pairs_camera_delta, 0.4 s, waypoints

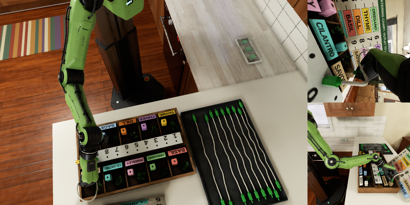R -291 332 841, -54 63 55, 44 78 -45, 0, tips 9 38 124, 16 59 127, 7 45 63, -10 43 56. Base. Camera 1934, -2 -43 -90

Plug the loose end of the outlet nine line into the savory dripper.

position x=-5 y=-2 z=+7 rotation rx=+0.4 ry=-0.1 rz=+0.3 grip=+1 thumb thumb_x=+9 thumb_y=+29 thumb_z=-13 index index_x=+6 index_y=-35 index_z=-18 middle middle_x=+0 middle_y=+0 middle_z=+0 ring ring_x=+0 ring_y=+0 ring_z=+0 | base forward=+0 left=+0 turn_left=+0.0
